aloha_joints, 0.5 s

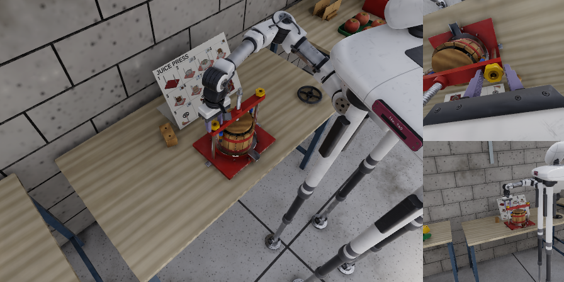R joints -16 108 -88 106 -72 88 103, 399 452 966, 0 -1 -100, -33 95 -1, 46. Torso joints 601. Base. Camera -228 721 1806, 54 -22 -81, -38 -93 0
[-0.281, 1.887, -1.527, 1.842, -1.254, 1.533, 1.789, 0.42, 0.601, 0.000, 0.000, 0.000]

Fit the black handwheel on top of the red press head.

[-0.282, 1.901, -1.512, 1.828, -1.236, 1.548, 1.792, 0.49, 0.601, 0.000, 0.000, 0.000]
